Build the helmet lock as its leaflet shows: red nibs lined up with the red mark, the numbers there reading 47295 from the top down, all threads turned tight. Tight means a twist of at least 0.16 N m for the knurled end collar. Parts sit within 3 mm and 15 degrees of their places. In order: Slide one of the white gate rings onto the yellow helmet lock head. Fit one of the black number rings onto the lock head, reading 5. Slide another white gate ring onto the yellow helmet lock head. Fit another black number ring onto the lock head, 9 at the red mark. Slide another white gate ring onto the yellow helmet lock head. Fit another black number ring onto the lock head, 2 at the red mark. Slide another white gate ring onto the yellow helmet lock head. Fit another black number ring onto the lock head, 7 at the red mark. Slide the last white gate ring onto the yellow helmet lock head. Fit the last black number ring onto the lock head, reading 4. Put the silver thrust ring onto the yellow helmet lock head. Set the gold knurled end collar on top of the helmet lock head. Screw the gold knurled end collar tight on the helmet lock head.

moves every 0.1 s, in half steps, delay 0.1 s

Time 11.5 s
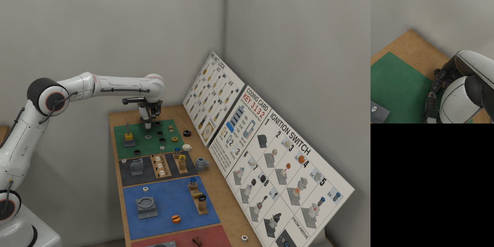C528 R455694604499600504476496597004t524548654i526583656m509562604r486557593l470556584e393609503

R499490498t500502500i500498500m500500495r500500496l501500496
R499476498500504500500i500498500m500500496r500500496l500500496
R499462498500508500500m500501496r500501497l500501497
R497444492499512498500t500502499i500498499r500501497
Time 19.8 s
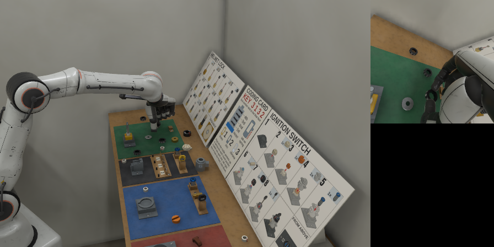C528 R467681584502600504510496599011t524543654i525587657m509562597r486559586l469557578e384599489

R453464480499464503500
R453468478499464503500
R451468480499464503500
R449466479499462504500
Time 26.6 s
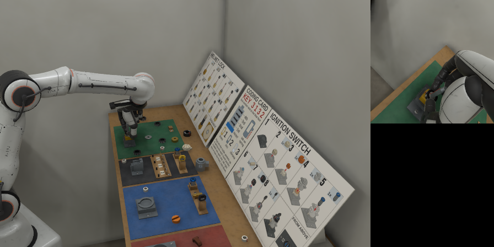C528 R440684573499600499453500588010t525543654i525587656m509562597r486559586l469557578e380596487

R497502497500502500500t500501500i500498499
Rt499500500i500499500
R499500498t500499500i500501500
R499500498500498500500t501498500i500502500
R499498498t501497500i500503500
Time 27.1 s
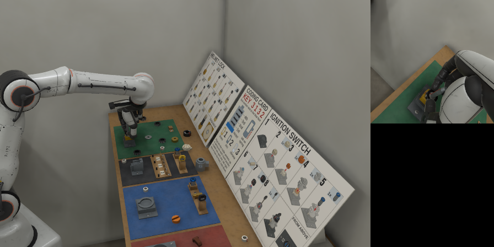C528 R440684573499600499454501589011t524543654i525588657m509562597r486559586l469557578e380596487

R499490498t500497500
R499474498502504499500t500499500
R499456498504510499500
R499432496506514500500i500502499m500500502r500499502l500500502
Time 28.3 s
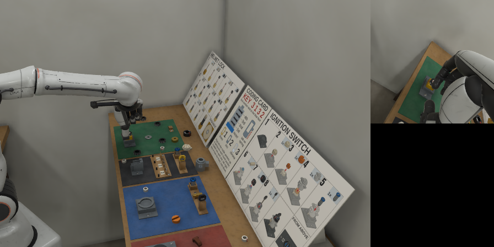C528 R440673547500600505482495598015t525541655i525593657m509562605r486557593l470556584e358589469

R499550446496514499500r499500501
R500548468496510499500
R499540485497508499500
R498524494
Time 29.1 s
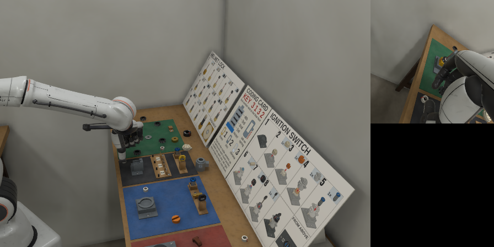C528 R440685536501600503493497600015t525541655i525593657m509562605r485557594l469556585e355589468

R500516500t500502499i500497499r500500499
R501532502t500502500i500498500r501500500
R500534500t500501499i500498499
R498526501t500503499i501496499m500500497r500501497l501500497
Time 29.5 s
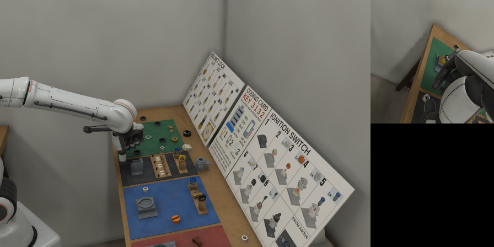C528 R440690536500600503493497600012t525543655i525590657m509562605r486557594l469556585e358589468

R500518500t499500500i499500500m499500500r499500500l501500500
R499516498i499501501
Rm500500502r500500502
Ri500501500
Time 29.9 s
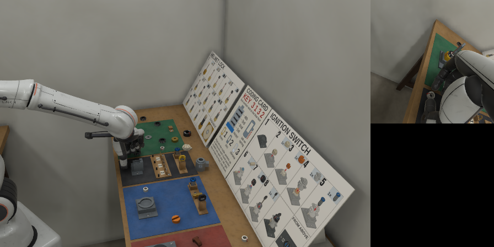C528 R440694536500600503493497600010t524544654i525590657m509562605r486557593l470556584e359589469

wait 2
Rt500502501i500497500
Rt500505501i500495500
hold
R500502500i501495500
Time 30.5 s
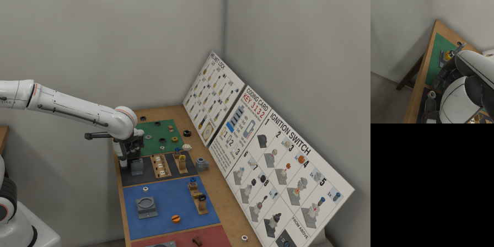C528 R440694536501600503493497600006t524547655i525587657m509562605r486557594l470556585e359589469

Rt501502500i501495500
Rt500502500i500494500
Rt500503500
Rt500500499i500498498
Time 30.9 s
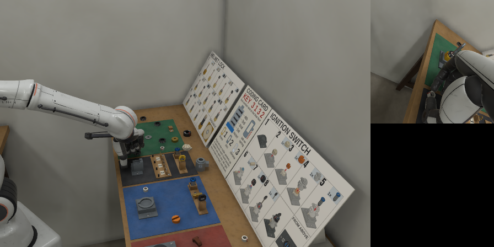C528 R440694537500600504494496600003t524549655i525585658m509562605r486557594l470556585e359589469

R499502496t501500499i501497498m500500497r500500497l500500497
R499496496t501501499i501496498m500499495r500500496l500500496
R499484498t500502499r500500496
R500468500m500500496r500501496l501501497
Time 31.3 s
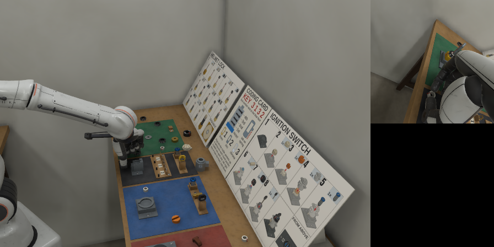C528 R440693536500600503493497600002t525549655i526583656m509561601r486557590l470556581e358589469

R501454502500498500500m500501497
R502436512501496502500m500501497r500501497l500501498
R501422527501494502500
R502426552498494501500
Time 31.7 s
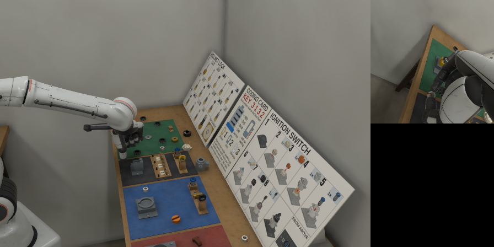C528 R440681538500600504491496600002t524549655i526583656m509562597r486558587l470557578e356589468

R504440575498494501500
R505456591501494502500
R506466595503494501500
R505474591502494499500
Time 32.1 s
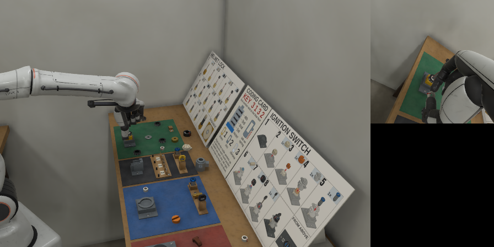C528 R441669555499600503487497599002t524549654i526583656m509562597r486558586l469557578e363590473

R504478583502494499500
R504490562504496499500
R502502539504498499500
R500504519
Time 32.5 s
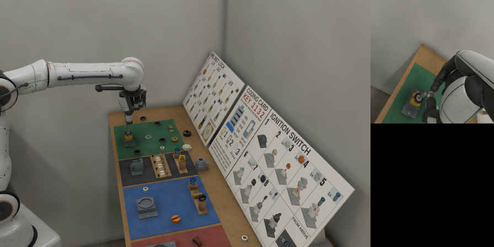C528 R442666571499600502483498598002t524549654i526583656m509562597r486558586l469557578e370592479

hold
hold
hold
R494504494502506499500
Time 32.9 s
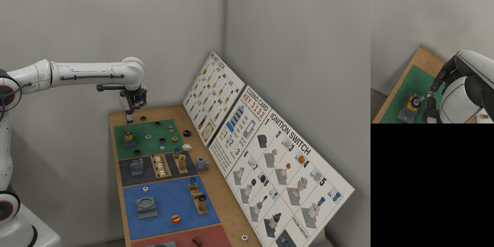C528 R442667573499600503483497598002t524549654i526583656m509562597r486558586l469557578e370592479

R489510493502512499500
R489512493500510500500
R494514496500504500500
R497518499t501503499i500499500
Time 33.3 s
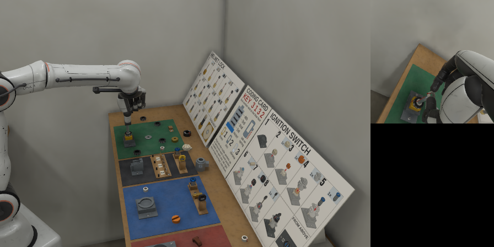C528 R441669572500600503489497599002t524549654i526583656m509562597r486558586l469557578e367591477

R499520498
R499526498
R499534498
R499536498
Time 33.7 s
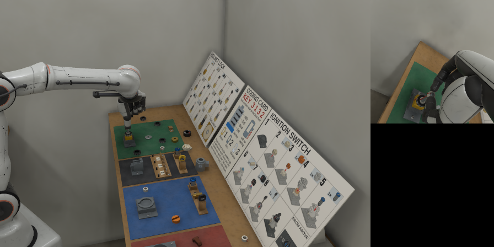C528 R441674572500600504489496599001t525550654i526584657m509562597r486558586l469557578e368591478

R497536499i500498499
R499526498i500497499
R499516498t499500500
hold
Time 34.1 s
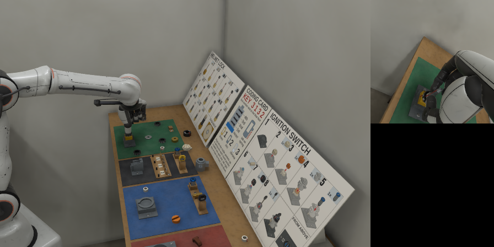C528 R441681572500600504489496599000t525552653i526582656m509562597r486558586l469557578e369592479

hold
R499508498498502501500
Rt500496501i500503501m500500502r500500502l501500501
Rt499490501i498510501m500499504r500500503l501498504
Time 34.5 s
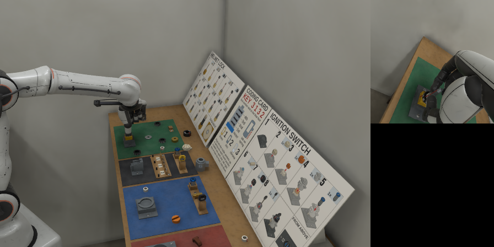C528 R440681572500600504490496599000t525552653i526581655m509562597r486558586l469557578e369592479

R499506496500498500500t499485503i498514501m500500507l501498504
R499500496i498511500m500500507r500500503l500499504
R499492498t500493501m500500503r500500503
R499474498500504500500m500501501r499500503l500500502
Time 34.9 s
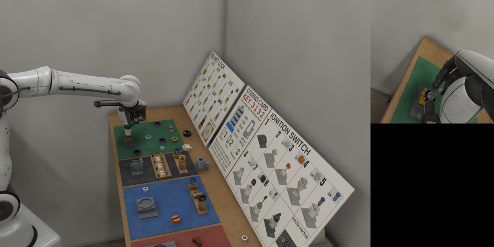C528 R440682572499600503489497599020t524537656i524596656m509561605r486558590l470555583e369592479

R499456498500506500500r499500503
R500430500499510498500r500499502
R503414508500512500500
R507428535500514500500
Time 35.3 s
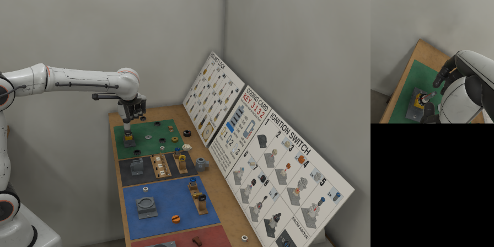C528 R441670572500600503495497600022t524536655i524597656m509562605r486557594l469555585e365591476

R515460565500516500500
R521502584500516500500
R523534587502514499500
R521552588502514499500
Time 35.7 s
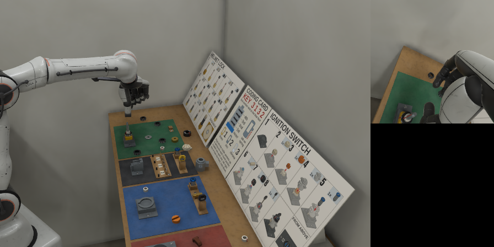C528 R444665587500600503507497600022t524536655i524597656m509562605r486557594l469555585e372593485

R520554586501516497500
R519552584503516497500
R519552584503516497500
R519552578503514497500
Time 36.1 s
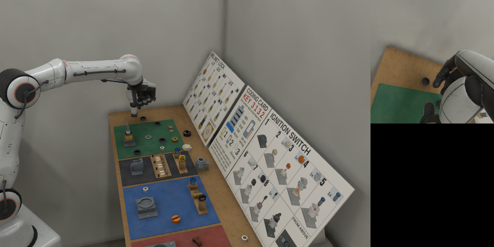C528 R449676606500600502518498598022t524536655i524597656m509562605r486557594l469555585e380600497

R515550571503514497500
R511542553505510496500
R508532531505506496500
R504518511
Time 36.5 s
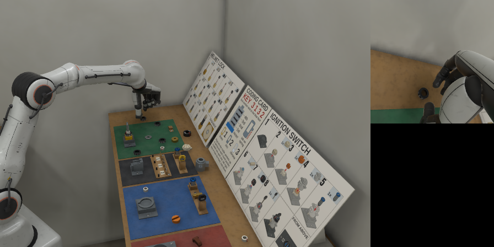C528 R452686620500600502527498596022t524536655i524597656m509562605r486557594l469555585e384605506

hold
R499498498502502499500
hold
hold
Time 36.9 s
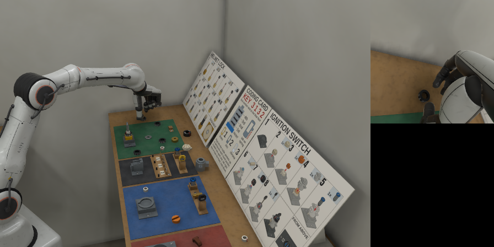C528 R452688621501600503528497596022t524536655i524597656m509562605r486557594l469555585e383605506

R494512502
R489522506
R491524505
R497516503
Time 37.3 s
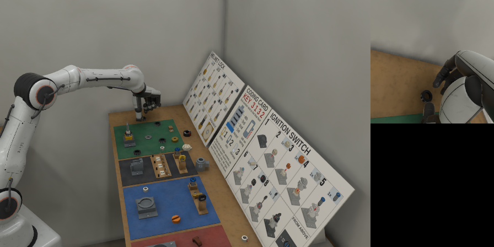C528 R451691622501600503528497596022t524536655i524597656m509562605r486557594l469555585e383606507

R499514498
R499514498
R499508498
hold
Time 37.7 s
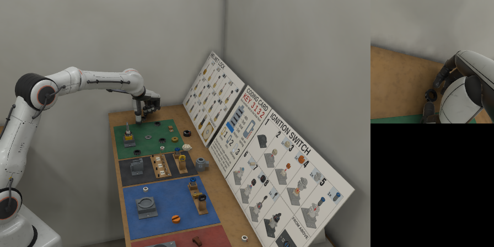C528 R451694622501600503528496596022t524536655i524597656m509562605r486557594l469555585e384606508

hold
Rt501505500i501495500
hold
Rt500504500i500495500
Ri500495500
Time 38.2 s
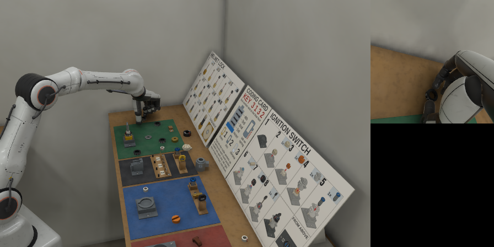C528 R451694622501600503528496596015t525541654i525592656m509562605r486557594l469555585e384606508

Rt500501500
Rt500502500i501495500
Rt500499500i500500501
Rt500500499i500499499m500500498r500500498l501501498
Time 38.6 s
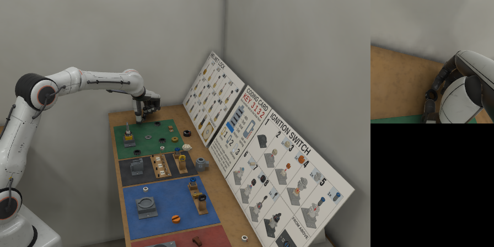C528 R451694622501600504528496596012t524541654i525588657m509562605r486557594l469555585e384606508

R499496498m500500496r500500496l501501497
R499488498t500503500i500498500m500500495r500500496l501501496
R499476496500496500500i500498500m500500495r500500496l500501497
R498464494500490500500r500501497l500501497
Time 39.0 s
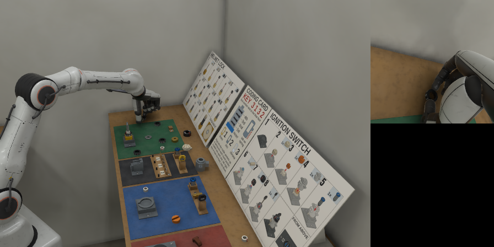C528 R451692622501600503527496596012t524542654i525588657m509562599r486557589l470556580e384606507

R498454480500484500500i500497499m500500498r500501497
R494444458500476500500
R489442434501470502500t500503499
R486450418501468502500
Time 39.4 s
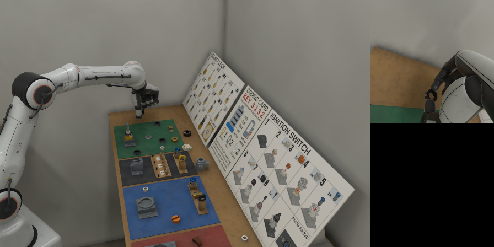C528 R449681614501600504511496599011t524542655i525587656m509562597r486558587l470557578e382603501

R485458410499466503500
R484462408499466503500
R484462406497466503500
R484462408497466503500
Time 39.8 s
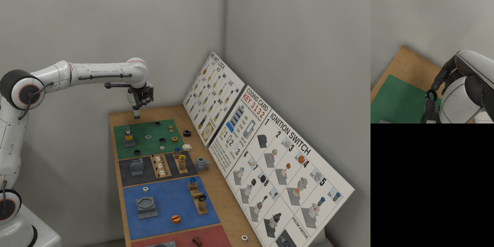C528 R446673595501600505485495599011t524542654i525588657m509562597r486558587l470557578e379597491

R485464410497466503500
R485468416497470503500
R487476428495474504500
R489492449495482504500
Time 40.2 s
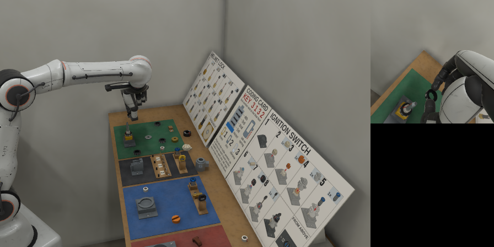C528 R443666577500600505464495593011t524542654i525588657m509562597r486558587l470557578e376595484

R492502471495488504500
R498502486
hold
R499500498
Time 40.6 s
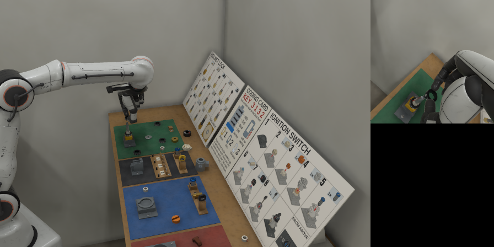C528 R442667573499600504459496591011t524542654i525588657m509562597r486558587l470557578e377595484

hold
hold
R497500497499492498500
R495502497497482499500
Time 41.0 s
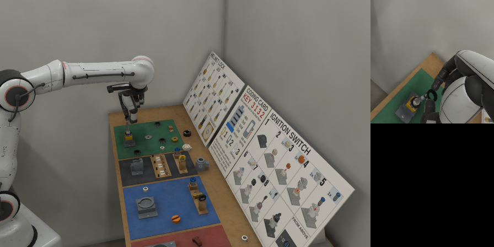C528 R442667573499600503456497590011t524542654i525588657m509562597r486558587l470557578e378595485

R493504498496474499500
R491508497496470499500
R491516497496474499500
R492526496496480499500
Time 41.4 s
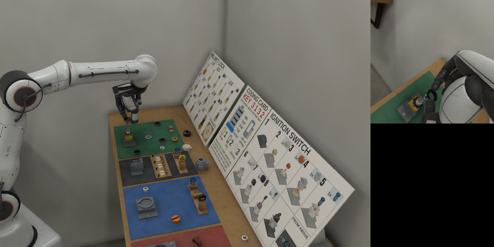C528 R440669573500600500440500580011t524542654i525588657m509562597r486558587l470557578e382597489

R495540497
R497548499
R499536498
R499520496
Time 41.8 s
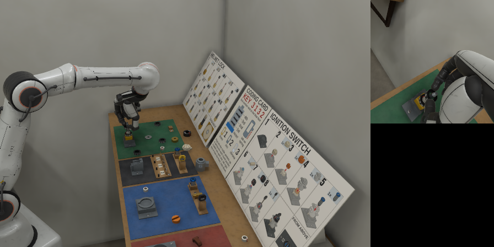C528 R440678573500600498436501577011t524542654i525588657m509562597r486558587l470557578e383599490

R501510496
R501504497
R502500499
R501500502
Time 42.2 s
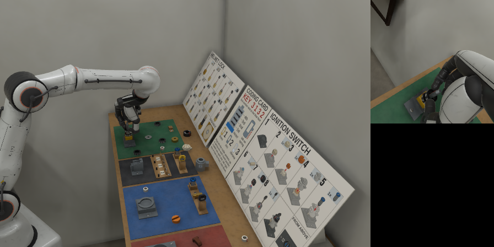C528 R440680573500600499436501577011t524542654i525588657m509562597r486558587l470557578e384599490

R496500501
R494500500
R494498496
R497498492
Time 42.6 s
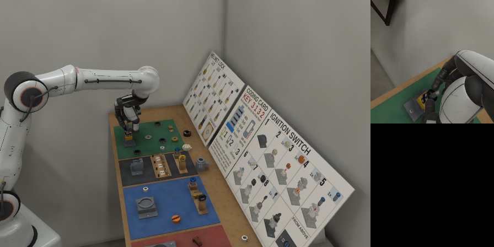C528 R440680573500600499436501577011t524542654i525588657m509562597r486558587l470557578e383599490

R502500493
R505500496
R505502503
R504502505
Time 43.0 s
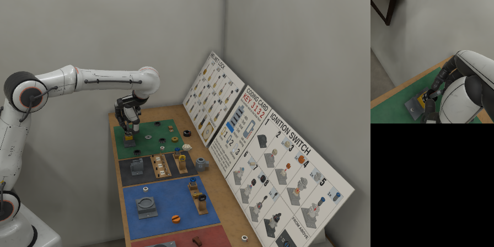C528 R440680573500600499436501577011t524542654i525588656m509562597r486558587l470557578e384599490

R497502503
R491498499
R489498493
R494500489
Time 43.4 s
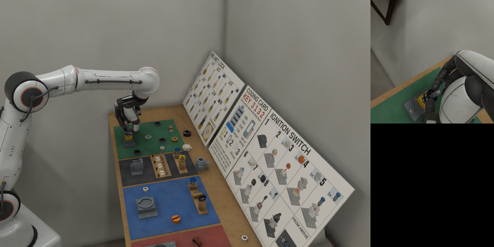C528 R439681573500600499436501577011t524542654i525588657m509562597r486558587l470557578e383599490

R502500493
R508498499
R508500504
R502500506
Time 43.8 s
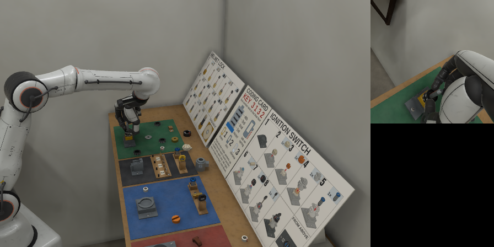C528 R441681573500600499436501577011t524543654i525588656m509562597r486558587l470557578e384599491

R495500504
R491498499
R491498492502494499500
R495500491502488499500
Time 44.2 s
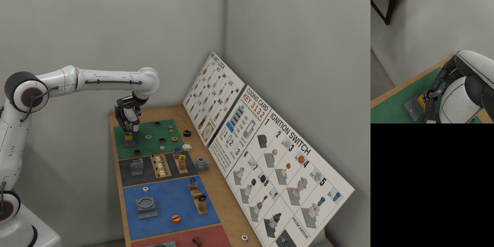C528 R439681573500600499435501576011t524543654i525587656m509562597r486558587l470557578e384599490

R501504496500482500500
R503506501498480501500
R503504501498486501500
R500500500500498500500t501502499m500500499r499501499
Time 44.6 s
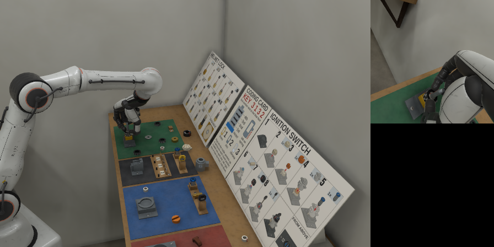C528 R440682573500600499426501567011t524543654i525587656m509562597r486558587l470557578e387601493

R499498498500516500500
R501500497500528500500
R501498497500520500500
hold
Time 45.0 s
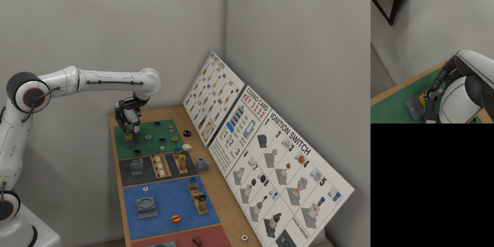C528 R440682573500600498436501577011t525542654i525587656m509562596r486558586l469557578e384599491

hold
R497500499502500499500
hold
hold
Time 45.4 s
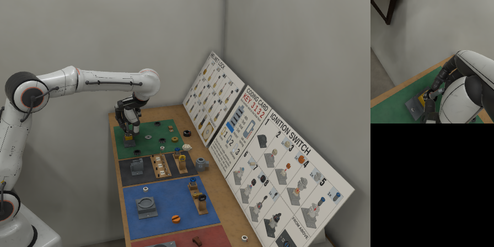C528 R440683573500600499436501577011t525542654i525587656m509562596r486558586l469557578e384599491

R499498498
R499498498500502500500
R499498498500506500500
R499500498500510500500
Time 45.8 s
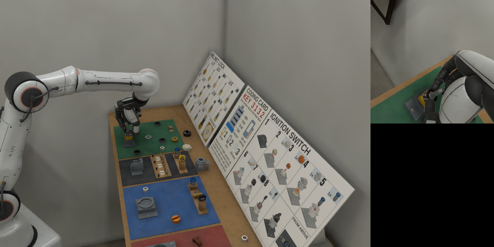C528 R440682573500600499438501578011t525542654i525587656m509562596r486558586l469557578e384599490

R499500498499514498500
R499498496499516498500
R499498496502514499500
R499500498502510499500
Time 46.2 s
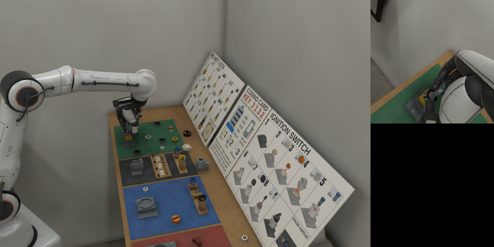C528 R440682573500600499447501585011t525542654i525587656m509562596r486558586l469557578e381597488

hold
R497498499
hold
hold
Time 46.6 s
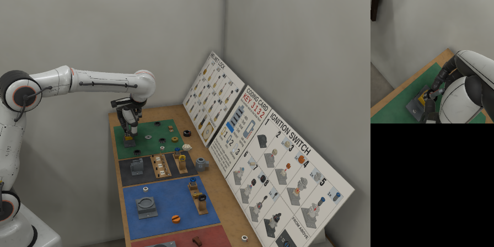C528 R440682573500600499448501586011t525542654i525587656m509562596r486558586l469557578e380597488

hold
R499498498500502500500t500501500i500499500
hold
Rt500499500i500501500
